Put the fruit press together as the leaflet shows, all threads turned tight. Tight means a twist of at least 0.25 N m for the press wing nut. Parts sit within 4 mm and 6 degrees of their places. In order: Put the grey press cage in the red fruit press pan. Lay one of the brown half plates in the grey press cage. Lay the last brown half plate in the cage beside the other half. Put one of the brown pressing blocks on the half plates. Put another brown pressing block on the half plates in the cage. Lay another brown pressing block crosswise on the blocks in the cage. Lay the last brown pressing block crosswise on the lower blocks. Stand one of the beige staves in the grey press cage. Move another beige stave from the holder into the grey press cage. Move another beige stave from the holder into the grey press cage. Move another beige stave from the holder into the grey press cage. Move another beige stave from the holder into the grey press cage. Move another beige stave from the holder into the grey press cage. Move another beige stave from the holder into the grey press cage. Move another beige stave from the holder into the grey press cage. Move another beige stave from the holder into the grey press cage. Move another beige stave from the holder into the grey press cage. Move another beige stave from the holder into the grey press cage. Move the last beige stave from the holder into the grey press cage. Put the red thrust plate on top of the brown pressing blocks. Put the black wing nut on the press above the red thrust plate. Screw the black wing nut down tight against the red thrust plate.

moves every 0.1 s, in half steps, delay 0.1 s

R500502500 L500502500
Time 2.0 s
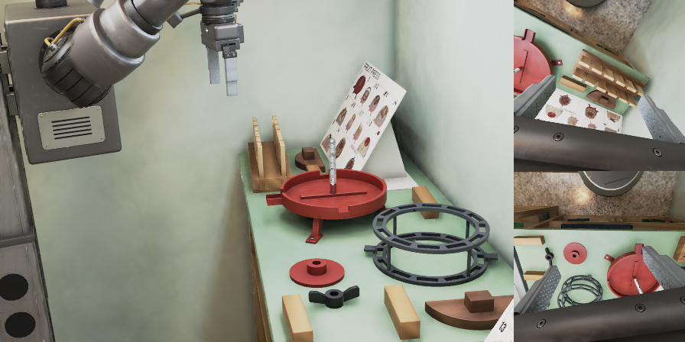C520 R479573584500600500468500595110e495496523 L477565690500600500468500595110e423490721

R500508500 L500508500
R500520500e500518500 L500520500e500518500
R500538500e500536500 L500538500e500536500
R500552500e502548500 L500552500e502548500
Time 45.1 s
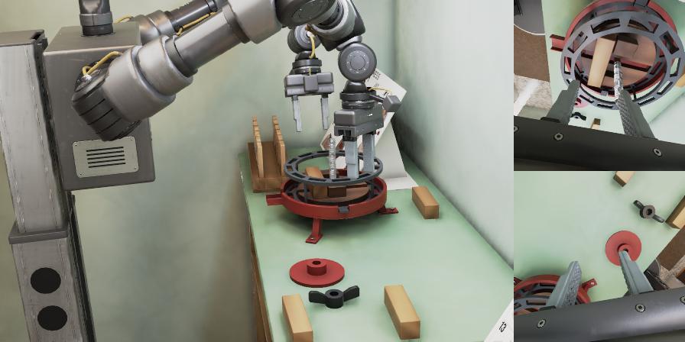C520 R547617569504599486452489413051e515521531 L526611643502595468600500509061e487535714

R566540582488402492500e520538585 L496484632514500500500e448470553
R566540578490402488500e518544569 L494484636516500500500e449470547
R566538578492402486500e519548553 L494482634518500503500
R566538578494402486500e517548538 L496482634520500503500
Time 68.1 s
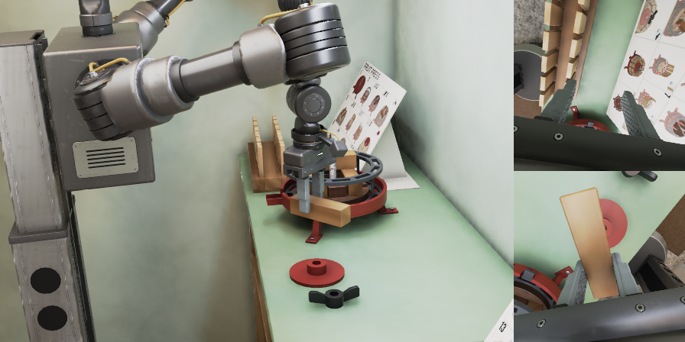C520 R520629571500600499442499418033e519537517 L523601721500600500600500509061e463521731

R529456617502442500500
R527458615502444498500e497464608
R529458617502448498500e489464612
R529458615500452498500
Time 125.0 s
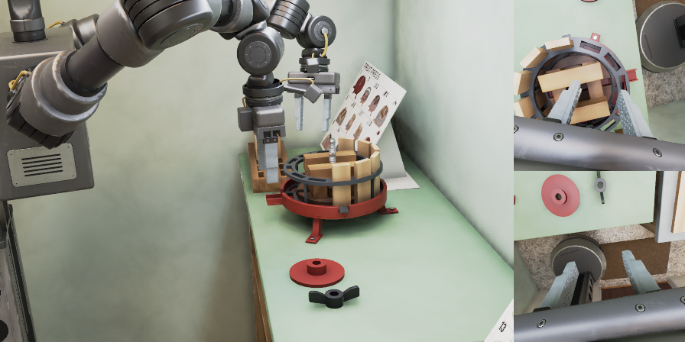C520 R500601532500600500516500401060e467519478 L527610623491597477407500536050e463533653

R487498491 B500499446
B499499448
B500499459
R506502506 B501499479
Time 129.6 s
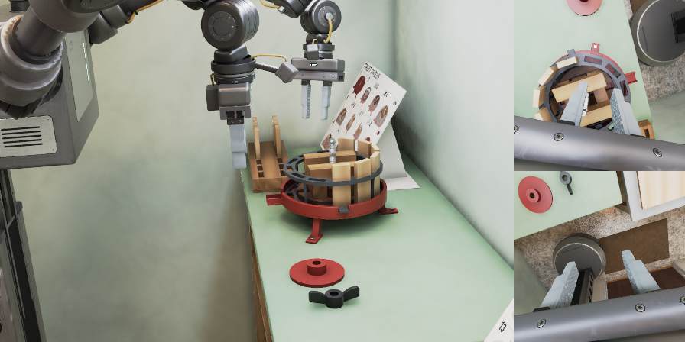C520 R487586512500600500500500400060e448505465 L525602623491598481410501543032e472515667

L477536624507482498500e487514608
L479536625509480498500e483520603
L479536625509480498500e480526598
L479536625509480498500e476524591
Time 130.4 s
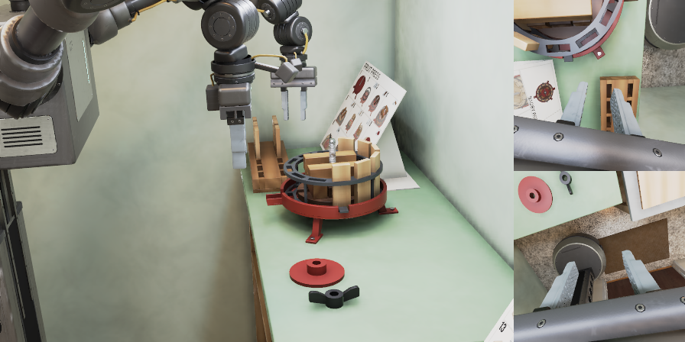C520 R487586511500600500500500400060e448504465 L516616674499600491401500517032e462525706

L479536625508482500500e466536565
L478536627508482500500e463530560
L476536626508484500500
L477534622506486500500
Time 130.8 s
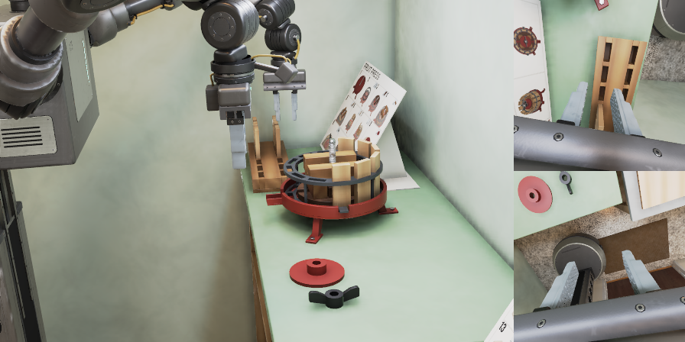C520 R487586511500600500500500400060e448504465 L512623700500600496400500504032e455531718

L479534617506488500500e470538544
L483528595506490500500e477532533
L486522567
L495512534502498501500
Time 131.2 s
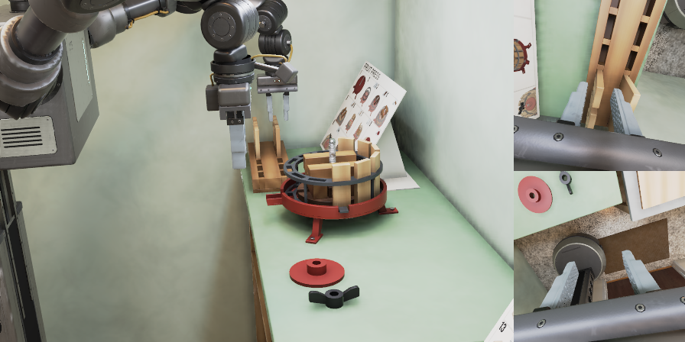C520 R487586512500600500500500400060e448504465 L508629722500600499400500496032e450537725

hold
L501500498
hold
hold
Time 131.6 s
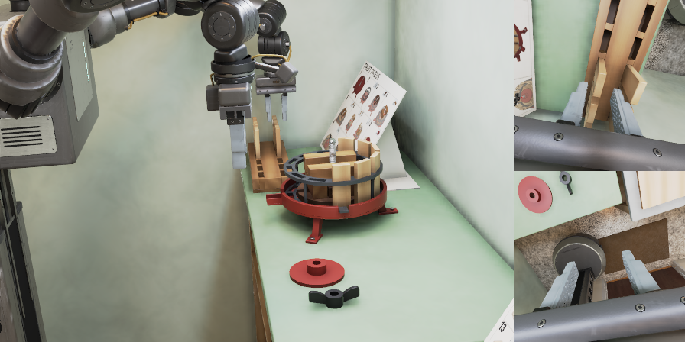C520 R487586511500600500500500400060e448504465 L507630724500600500400500495032e450537725

L499528502
L500552500
L498562499
L501552498501500498468
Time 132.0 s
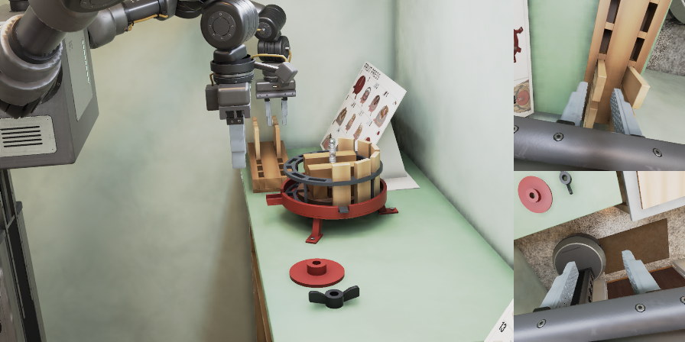C520 R487586511500600500500500400060e448504465 L507636724499600500400499495032e451542725

L501532498
hold
hold
hold
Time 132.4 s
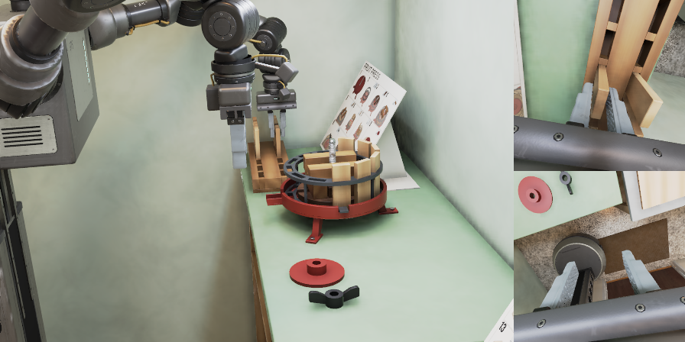C520 R487586511500600500500500400060e448504465 L507642724500600500400500495012e452544725

hold
L500496500
L500472500
L499446496
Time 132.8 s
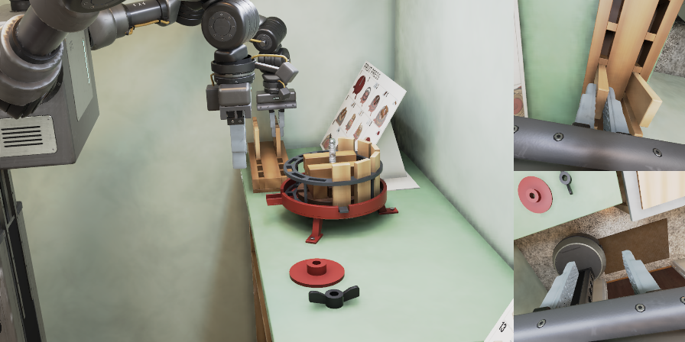C520 R487586511500600500500500400060e448504465 L507640724500600500400500495011e451543725

L503432474500496500500
L506434448500492500500
L513442412500486500500
L518450387499478502500
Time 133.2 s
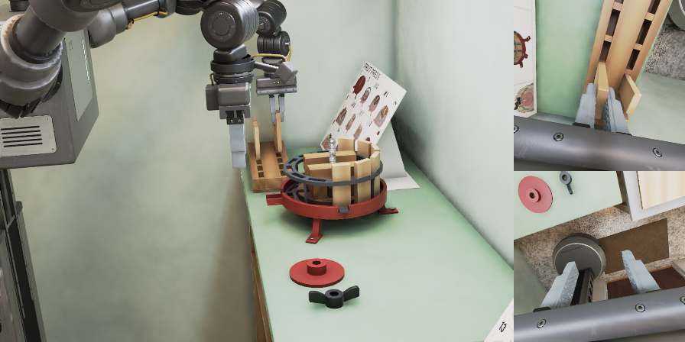C520 R487586511500600500500500400060e448504465 L508626715501600500401501490011e451535724

L522454373499472502500
L522456373499468502500
L520454373500464500500e541460432
L518454372500462500500e539456425
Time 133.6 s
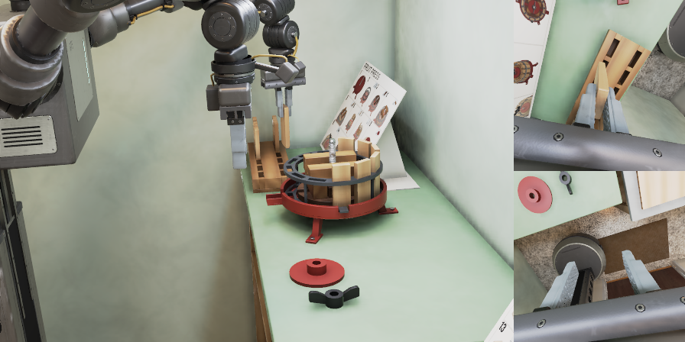C520 R487586511500600500500500400060e448504465 L513617689500600500405500468011e459529712

L519454375500460500500e538460419
L520456371498460499500e536460412
L522458371498458499500e534460406
L520462371500458500500e531468399
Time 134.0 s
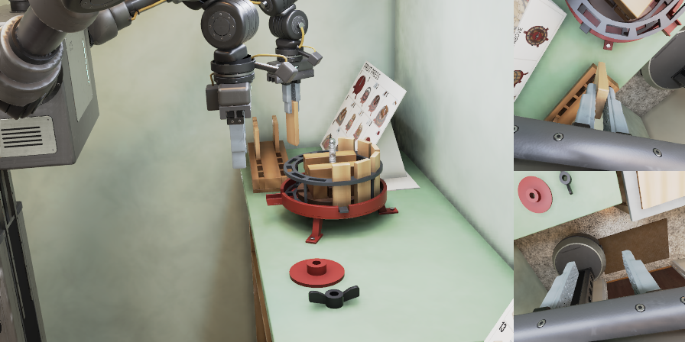C520 R487586511500600500500500400060e448504465 L517607663500600500418500443011e467521695

L521468369500458500500e531480392
L521476367500460500500e525482384
L522482365500462500500e520490379
L522486365501464498500e517502374
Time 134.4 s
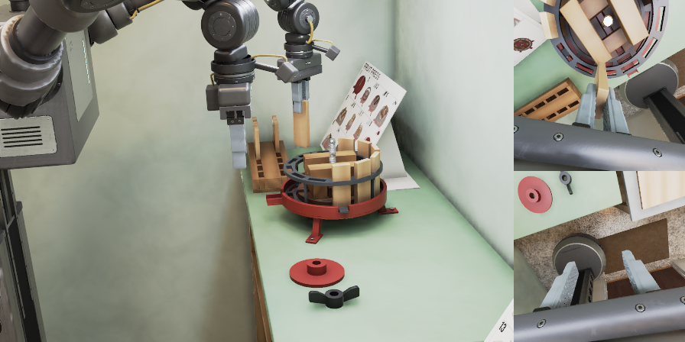C520 R487586511500600500500500400060e448504465 L521601636499600500438500422011e472517671

L521488367501468498500e508506372
L519492377498472499500e501508372
L516506403498480499500e499518396
L510528432501488498500e501528428
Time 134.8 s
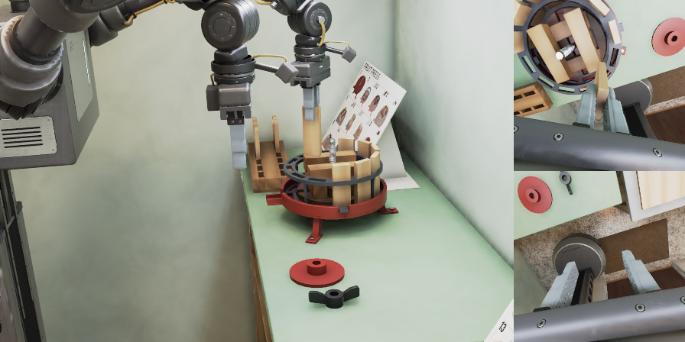C520 R487586511500600500500500400060e448504465 L525600611500600500455500411011e473519646

L505548466
L503554490
L502538501498500499500
hold
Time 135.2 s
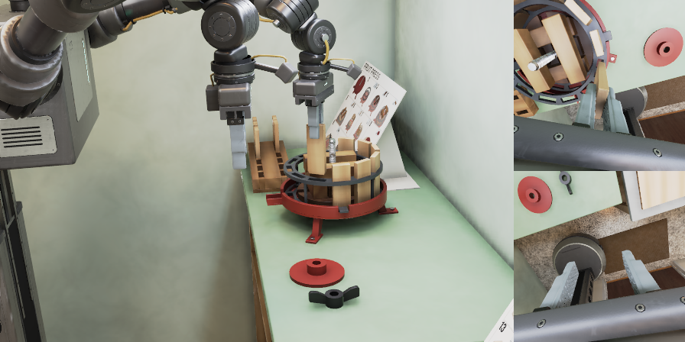C520 R487586511500600500500500400060e448504465 L526609607500600500456500410011e475526641

hold
L498500499
hold
L499504502
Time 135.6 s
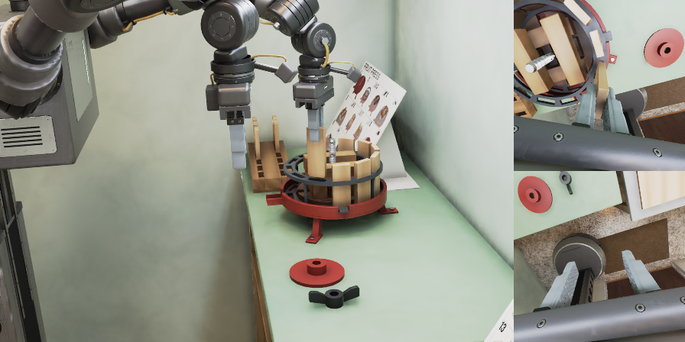C520 R487586511500600500500500400060e448504465 L526609606500600500456500410011e475526642

L499508502
L499514502
L498522499
L498534499
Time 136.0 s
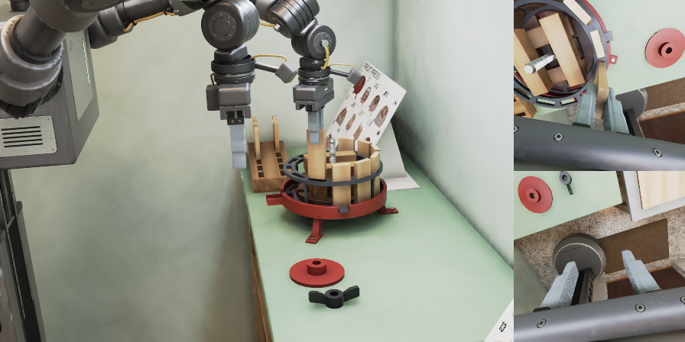C520 R487586511500600500500500400060e448504465 L526611607500600500456500410011e475527642

L500548500
L500560500
L500568500
L500566500
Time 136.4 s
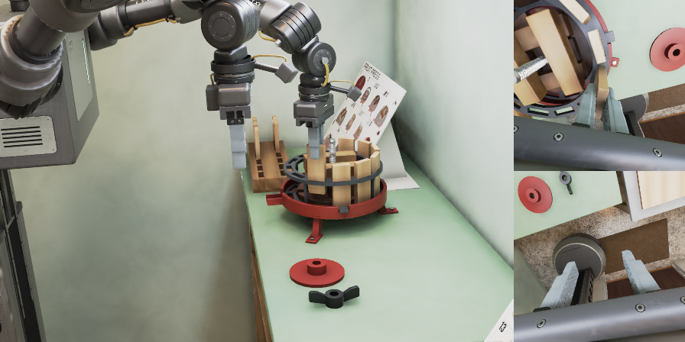C520 R487586511500600500500500400060e448504465 L526622607500600500456500410011e477534642

L500556500
L500536500
L500518500
hold
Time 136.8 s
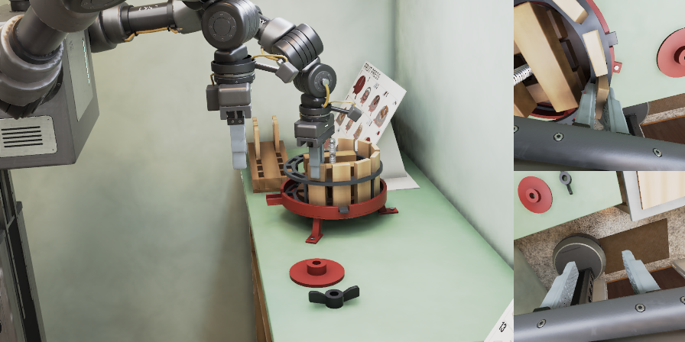C520 R487586511500600500500500400060e448504465 L526630607500600500456500410011e478540642

hold
hold
L500502500500500500510
L500502500500500500508
hold
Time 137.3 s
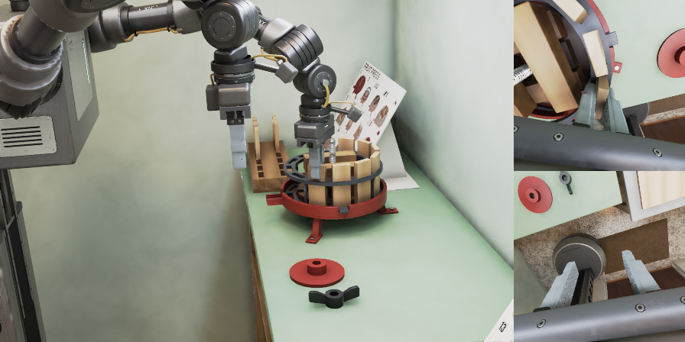C520 R487586511500600500500500400060e448504465 L526630607500600500456500410012e478540642

hold
L500498500
L500474500
L499448504
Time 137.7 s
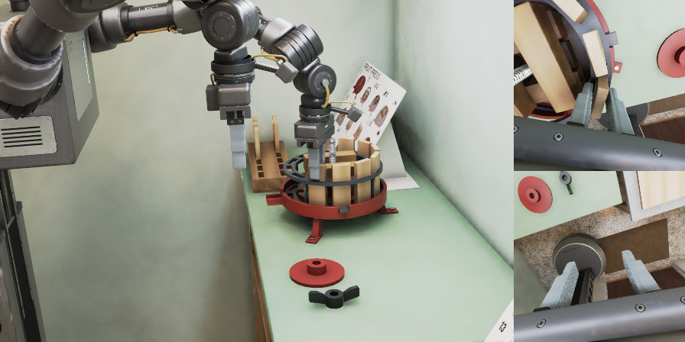C520 R487586511500600500500500400060e448504465 L526629607500600500456500410019e477539642

L493440519500504500500
L486454544500508500500
L479476579500514500500
L470498610499520502513
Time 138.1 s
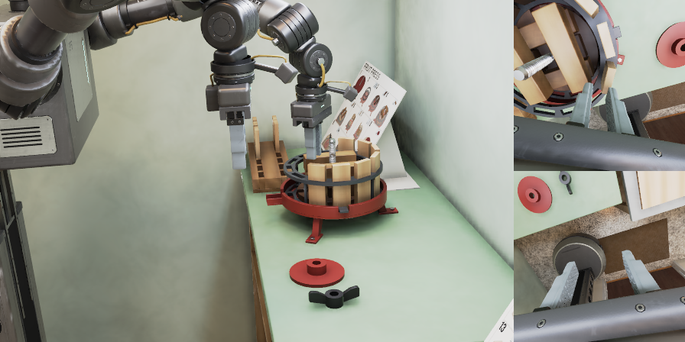C520 R487586511500600500500500400060e448504465 L523619615501600500452501412019e477529653

L464510627499528502500
L462514633499532502500
L461514630500536500500
L461514630502538501500
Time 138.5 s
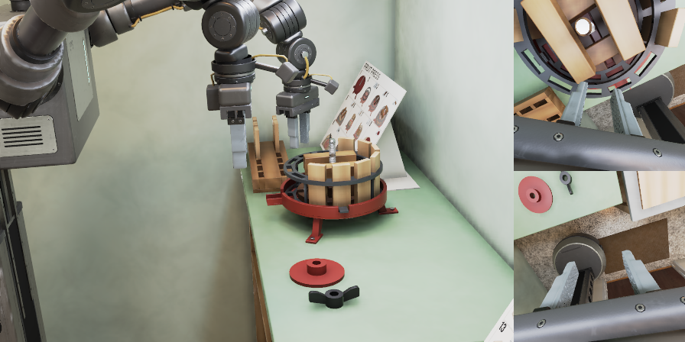C520 R487586511500600500500500400060e448504465 L516621641501600500434500425032e474526679

L461516628502540501500
L463516631499542502500e458508611
L463516631499542502500e450522617
L463516631499542502500e445530612
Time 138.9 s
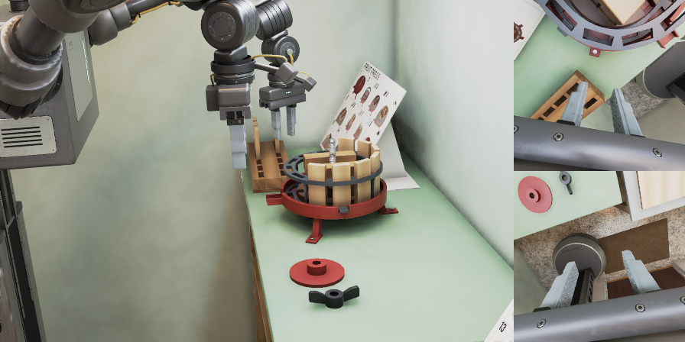C520 R487586511500600500500500400060e448505465 L508624668500600500415500448032e465527702

L463516631502542501500e442526600
L463514629502540501500e439518587
L463514629500538500500e434522584
L461514628500534500500e432522577
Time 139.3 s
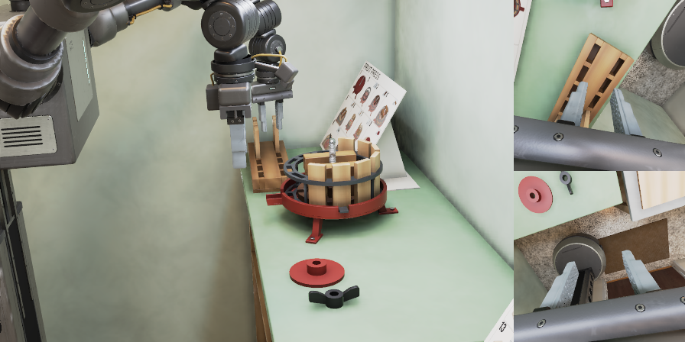C520 R487586511500600500500500400060e448505465 L501626694500600500404500474032e452531722

L461514630500532500500
L465514623502528501500
L472512598502520501500e454518539
L479508569502512501500e467522529
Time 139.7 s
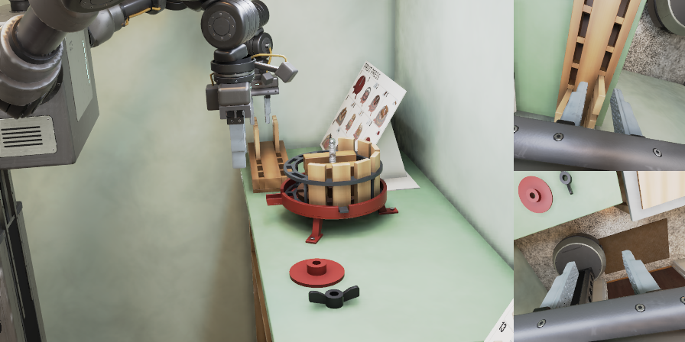C520 R487586512500600500500500400060e448505465 L494629719500600500400500493032e440535734

L490506537e481512516
L499502512500502500500
L500502500
hold
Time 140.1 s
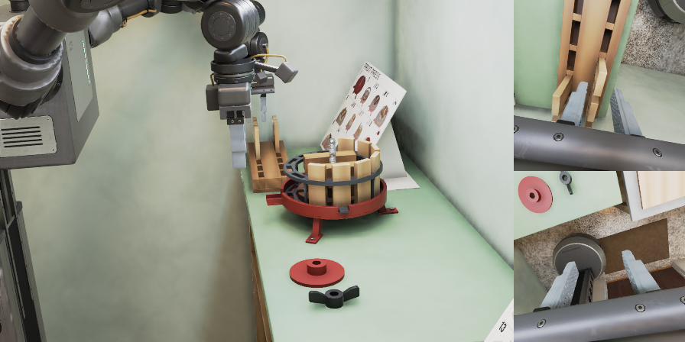C520 R487586511500600500500500400060e448504465 L492629724500600500400500495032e437536736

hold
hold
L500528500
L500554500
L498564499
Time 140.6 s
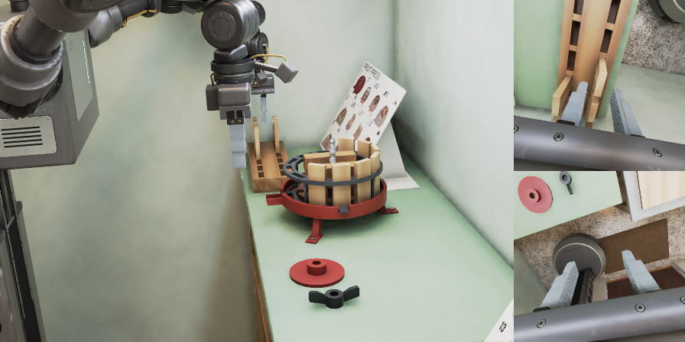C520 R487586511500600500500500400060e448504465 L492633724500600500400500495032e438539735

L500554500500500500468
L500532500
hold
hold
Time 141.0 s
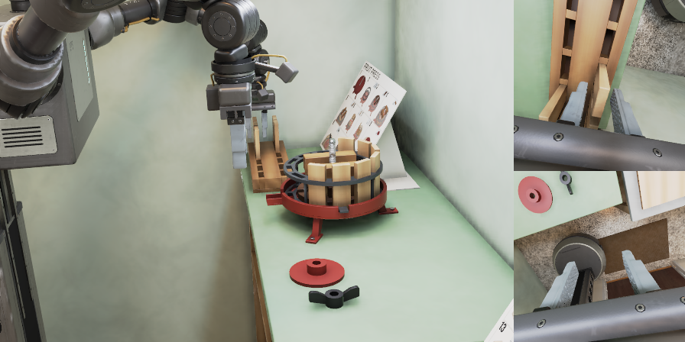C520 R487586511500600500500500400060e448504465 L492642724500600500400500495025e440543735

hold
L500502500
L500498500
L500472500
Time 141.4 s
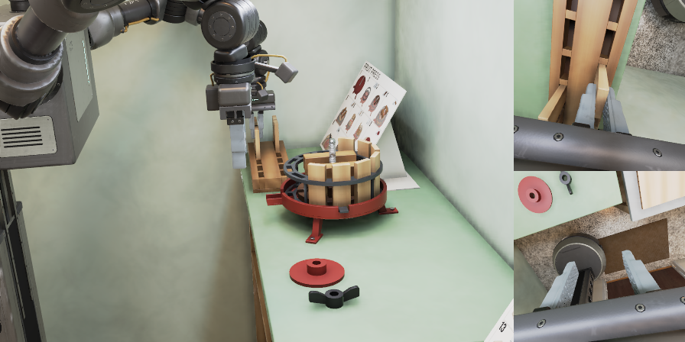C520 R487586511500600500500500400060e448504465 L492641724500600500400500495011e440543735

L500440500
L499404498
L499384498
L500384492
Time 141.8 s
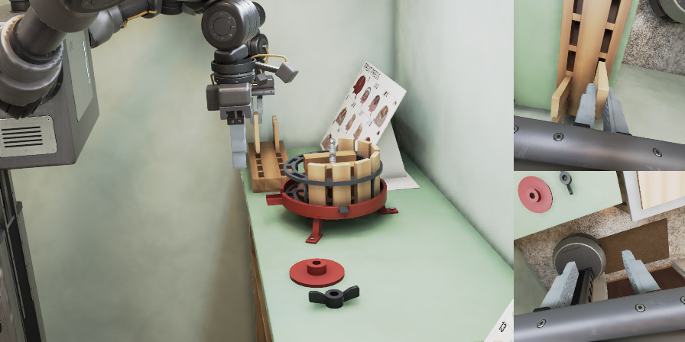C520 R487586511500600500500500400060e448504465 L492624724501600500400501495011e436534736

L503404482
L512438449e514456477
L519468414e533454461
L525486384e549460449
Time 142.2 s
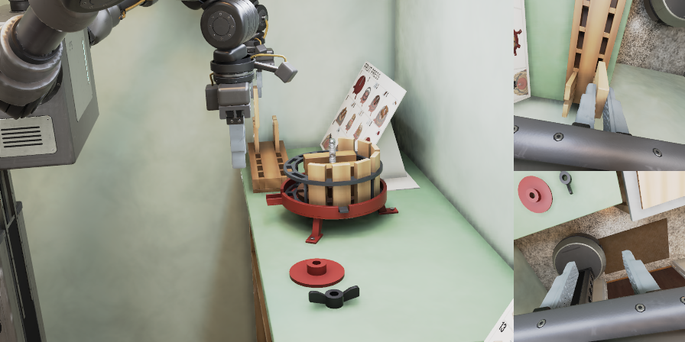C520 R487586512500600500500500400060e448504465 L494610714500600500400500495011e438525732

L525492368500498500500
L526494364
L526494364
L528494367
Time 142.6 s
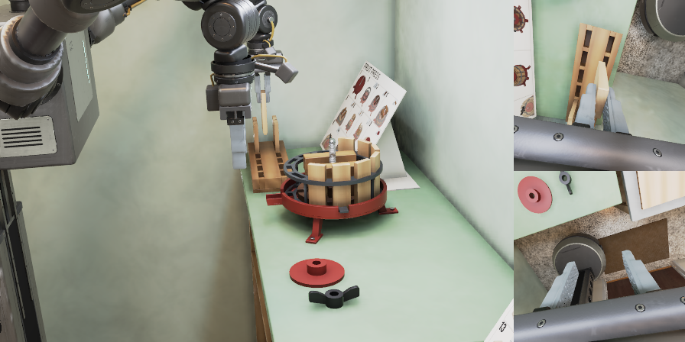C520 R487586511500600500500500400060e448504465 L500608687500600501400500494011e451521719

L526494366
L526494364
L526494364500498500500e553478396
L526492364e547472386
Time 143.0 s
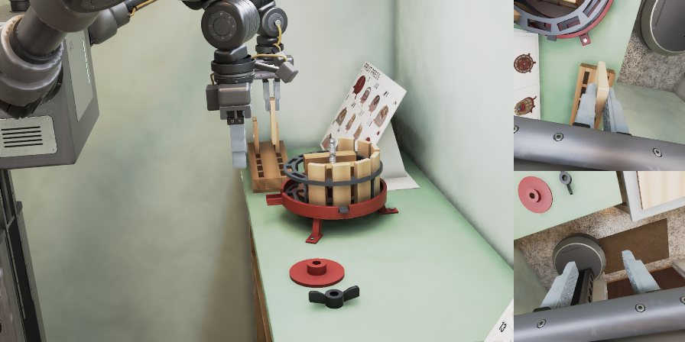C520 R487586511500600500500500400060e448504465 L505606660500600500400500494011e463519700

L525492368e541480387
L526494372e537498394
L522502388e530506403
L515518421e521514431
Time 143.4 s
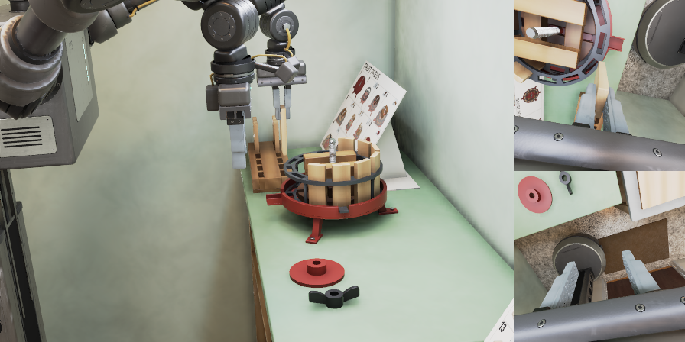C520 R487586511500600500500500400060e448504465 L510605634500600501400500493011e471517677

L508530455
L505526483
hold
hold
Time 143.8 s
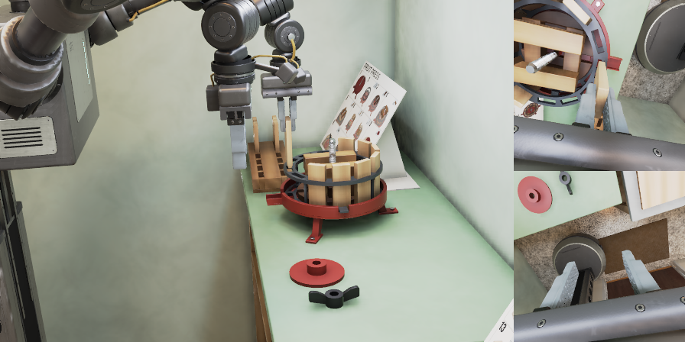C520 R487586511500600500500500400060e448505465 L511609628500600501400500493011e473520672

hold
hold
L500504500
L499510502498498499500
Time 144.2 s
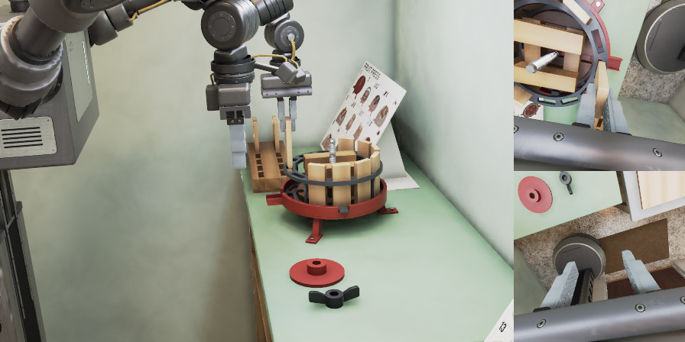C520 R487586511500600500500500400060e448505465 L511609628500600501400500494011e473520672

L499518504
L499526502
L500540500
L500554500
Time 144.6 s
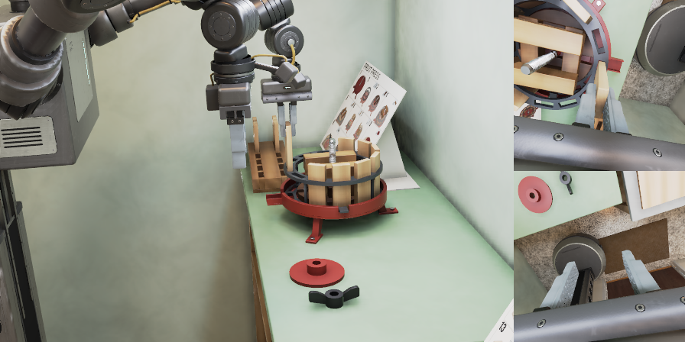C520 R487586511500600500500500400060e448505465 L511614628500600499400500493011e474523673

L500566500
L500568500
L500560500
L500548500
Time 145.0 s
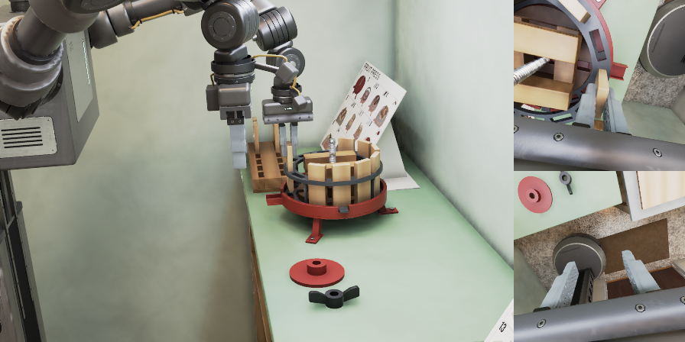C520 R487586511500600500500500400060e448505465 L511627628500600500400500493011e477532672

L498528499
hold
hold
hold
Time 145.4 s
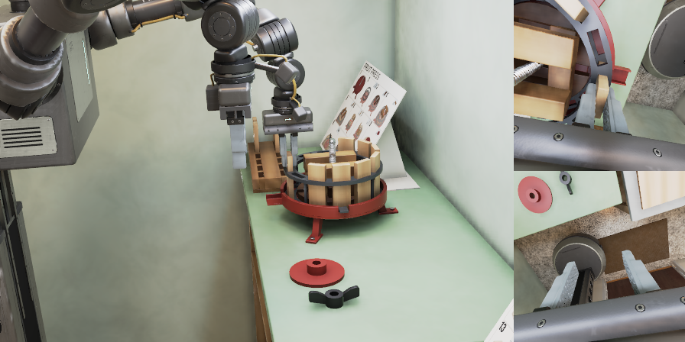C520 R487586511500600500500500400060e448505465 L511630628500600500400500493011e477534672

L500502500500500500510
L500502500502500501508
hold
L500502500
L500498500
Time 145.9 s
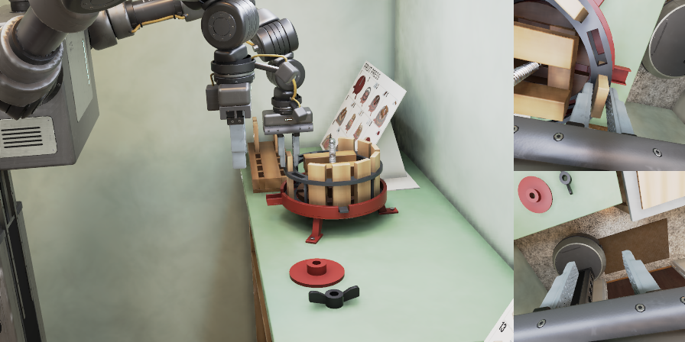C520 R487586511500600500500500400060e448505465 L511630628500600500400500493019e477534671

L500474500
L499450504
L499442518498492499500
L497454541500480500500
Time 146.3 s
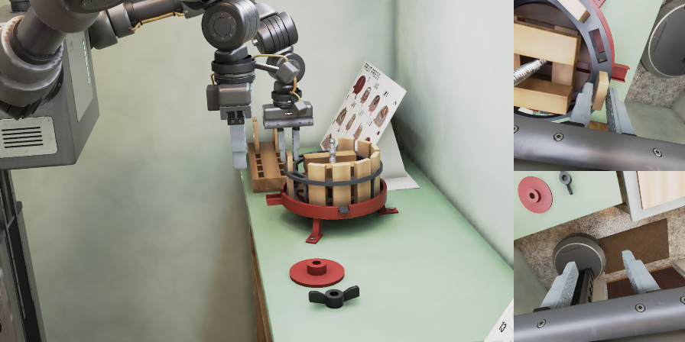C520 R487586511500600500500500400060e448505465 L511624629500600500400500492019e476529674

L496476576500458500500
L495500604500436500513
L494512621500416500500
L494514621500408500500e469514593
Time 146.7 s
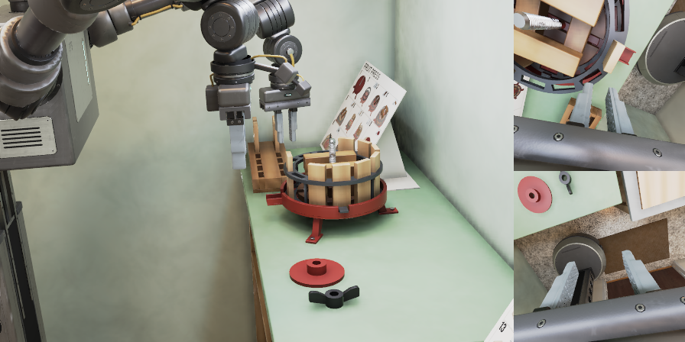C520 R487586511500600500500500400060e448505465 L510620645501600500409501459028e471529690

L493514610500406500500
L496512600500406500500
L495512596500406500500
L497512596500404500500e468510558
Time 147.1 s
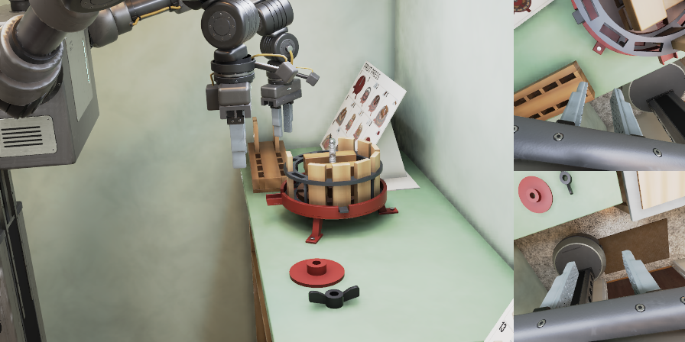C520 R487586511500600500500500400060e448504465 L509622667500600500454500411032e465533706

L495514594500404500500e468502549
L496512592500406500500e469506546
L496510592500406500500
L495510594502406501500
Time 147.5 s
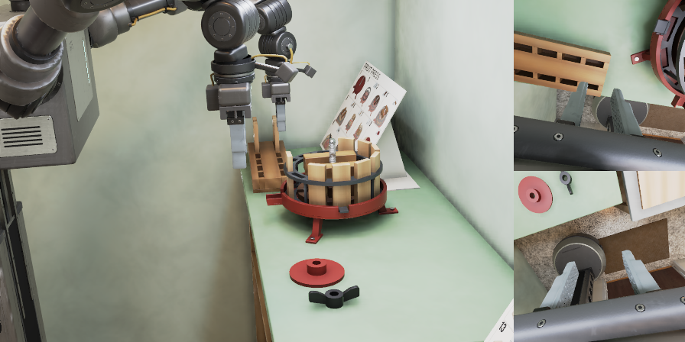C520 R487586511500600500500500400060e448505465 L509624687500600500520500402032e458535716

L497512596502406501500
L496514600500404500500
L497514605500404500500e473508530
L495514611500406500500e477504525
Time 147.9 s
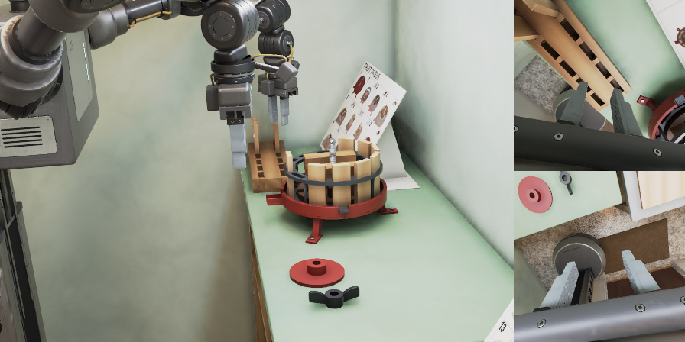C520 R487586511500600500500500400060e448505465 L508626707500600499577500436032e452539724

L496512617502412499500e479514523
L496514617502420499500e485522519
L496514600502438501500e494518509
L497510572500462500500
